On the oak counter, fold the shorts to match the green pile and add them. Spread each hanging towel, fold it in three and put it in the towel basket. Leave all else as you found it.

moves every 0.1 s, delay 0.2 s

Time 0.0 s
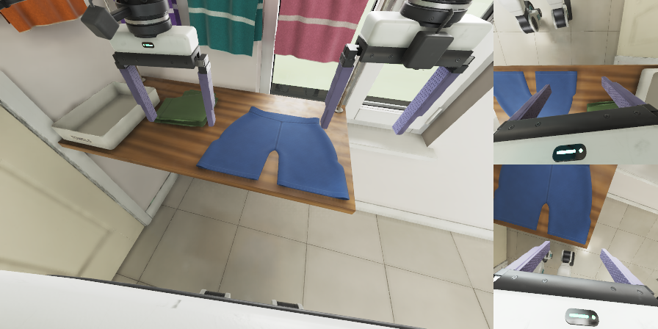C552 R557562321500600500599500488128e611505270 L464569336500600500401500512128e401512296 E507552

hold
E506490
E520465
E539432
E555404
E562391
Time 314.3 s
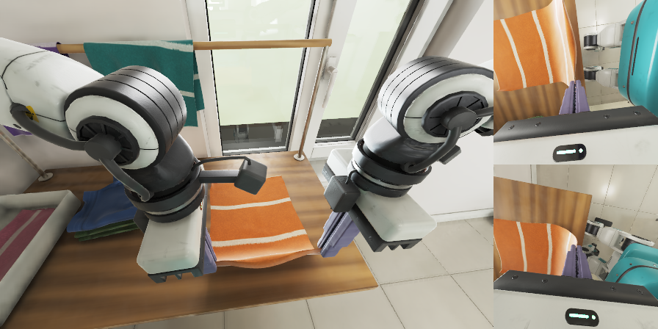C542 R536587288494600492513493401002e611503272 L485587282508599494512493401003e407501282 E500542

R498510515493500499500 L498510516493500499500
R498510517492500498500 L498510518492500499500
R498510518492500499500 L498510518492501499500
R498511519492500499500 L498511518492501499500
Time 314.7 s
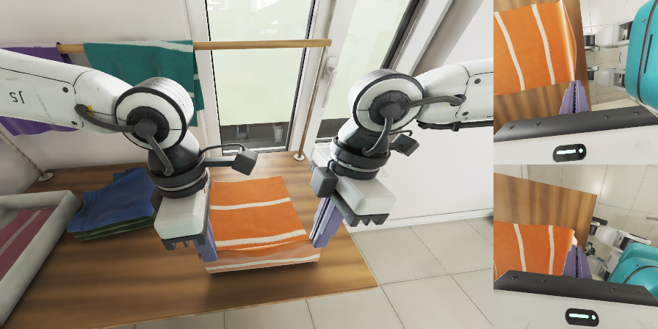C542 R535591295496598480513481403002e607507279 L484592289509598482512481402003e406508286 E500542

R498512520492499499500 L498512519492500499500
R497513521492499499500 L497513520492500499500
R497514522492500499500e479512517 L497514521492500499500
R498514521493500499500 L498514520492500499500e510514509
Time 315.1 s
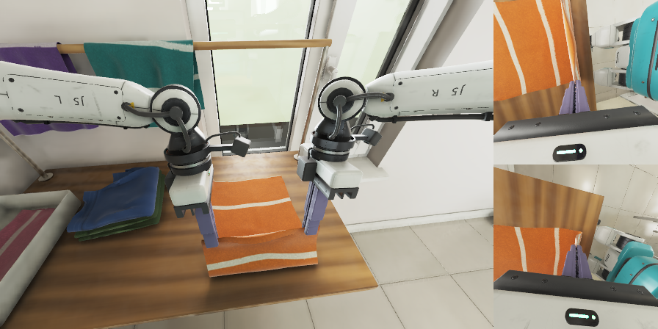C542 R534596303497595469513469406002e599513287 L483596296511595471511470405003e407516290 E500542

R498513520493500499500 L498513518493500499500
R498514517494500499500 L498513516494500499500
R498515514494500499500 L498514514494501499500
R499515513495499499500 L498515513494501500500
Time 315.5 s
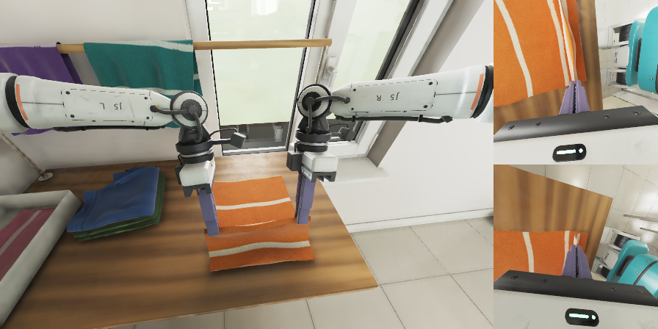C542 R533602311498591458513458410002e590520294 L482602304512591460510459409003e411523294 E500542

R499515512495499499500 L499515512495500500500
R499514510495500499500 L499515510495500499500
R499513509496500499500 L498513509496500499500
R499511508497500500500 L499511509497500500500
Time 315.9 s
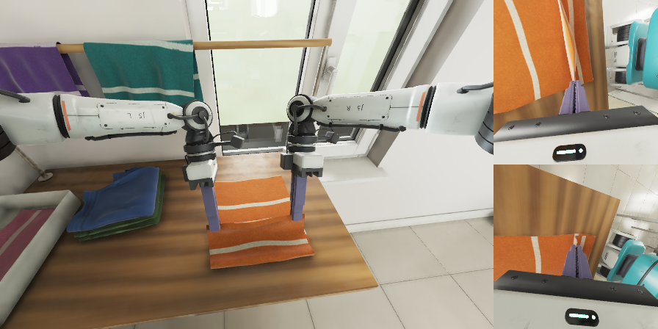C542 R533609317499586450513450414002e582528298 L482609310513586452509450414003e416531297 E500542

R499508506498500500500 L499507507498500500500
R500504505499500499510 L500504504499500500510
R500502503500500499506 L500502503500500500506
R500500503501500500513 L499500502501500501513
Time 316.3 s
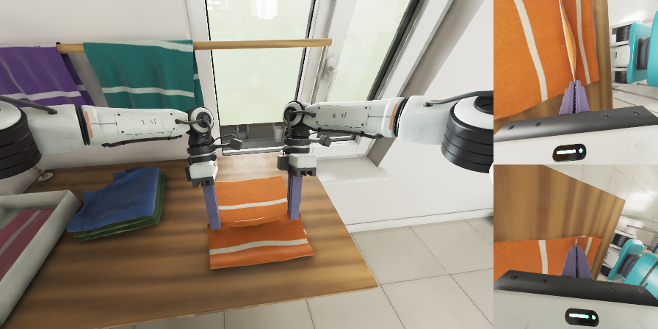C542 R532612320500584446512447416002e577532300 L481612313514585448508447416003e419534298 E500542

R500500502 L499500502
R499499503502500500514 L500500504502500500509
R499500505502500500500 L500500505502500500500
R499499507502500501505 L499499507502500500516
